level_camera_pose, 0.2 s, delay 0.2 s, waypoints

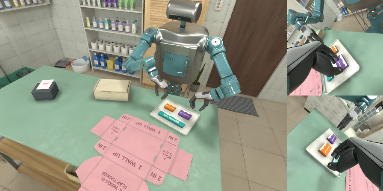R 126 597 741, -2 100 -8, 79 -3 -61, 23, tips 15 28 124, 21 66 125, 4 66 126. L 334 597 637, -8 100 -4, 78 4 -62, 24, tips 15 -27 125, 21 -66 125, 4 -66 125. Base. Camera 1465, 2 63 78, 100 -3 0
R531649435498600492579497439023t500500500i500500500m500500500 L583649409492600496578504438024t500500500i500500500m500500500 B500500500

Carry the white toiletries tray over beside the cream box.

R531651436498600491579496438023t500501499m500501500 L584651409492600495578504438024i500500499
